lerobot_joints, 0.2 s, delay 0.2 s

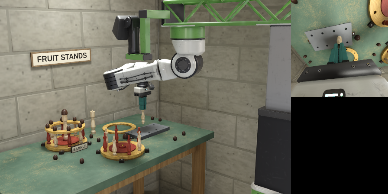R joints -20 76 85 85 -75 -93 -64, 802 -223 172, 1 0 -100, 0 100 0, 6. Torso joints 526. Base. Camera -462 1088 625, 67 -71 -21, -73 -69 -1
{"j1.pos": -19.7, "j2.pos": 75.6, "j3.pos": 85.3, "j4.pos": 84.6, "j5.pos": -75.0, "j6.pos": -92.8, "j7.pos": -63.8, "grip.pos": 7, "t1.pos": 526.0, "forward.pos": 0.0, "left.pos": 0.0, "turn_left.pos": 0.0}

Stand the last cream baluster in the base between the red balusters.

{"j1.pos": -35.3, "j2.pos": 74.6, "j3.pos": 88.6, "j4.pos": 98.8, "j5.pos": -75.0, "j6.pos": -93.6, "j7.pos": -62.8, "grip.pos": 0, "t1.pos": 526.3, "forward.pos": 0.0, "left.pos": 0.0, "turn_left.pos": 0.0}
